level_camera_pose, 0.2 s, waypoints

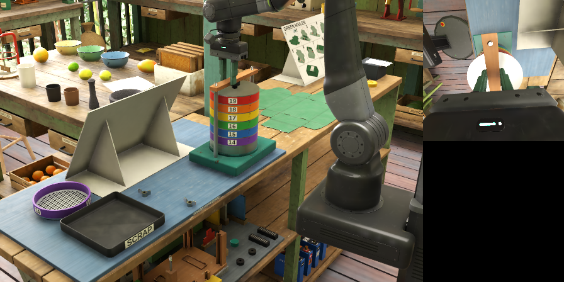R 52 501 1526, 0 100 0, -80 0 59, 27. Camera 796, 0 42 91, 100 0 0
R513625631500600500420500559027

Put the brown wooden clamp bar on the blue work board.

R513623631500600500420500559001
